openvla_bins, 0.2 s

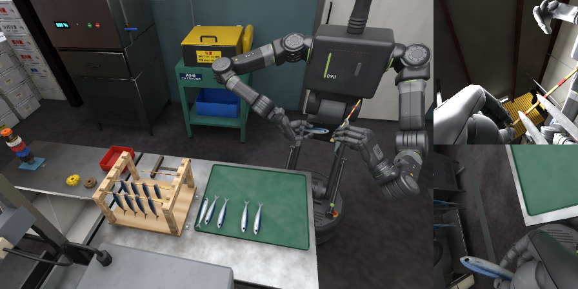R 381 -57 1024, 99 -6 16, 3 98 19, 7, tips 15 31 124, 17 61 125, 7 45 63, -10 42 56, -22 42 51. L 392 -33 799, -67 -32 67, 11 85 52, 0, tips 15 -40 124, 20 -54 125, 4 -52 125, -13 -49 121, -27 -51 109. Base. Camera 876, -7 -73 -68

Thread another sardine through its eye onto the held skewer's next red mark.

160 105 125 122 135 85 0 129 128 128 128 128 128 128 128 128 128 128 128 128 128 128 128 128 128 128 128 128 0 128 128 128 128 128 128 128 128 128 128 128 128 128 128 128 128 128 128
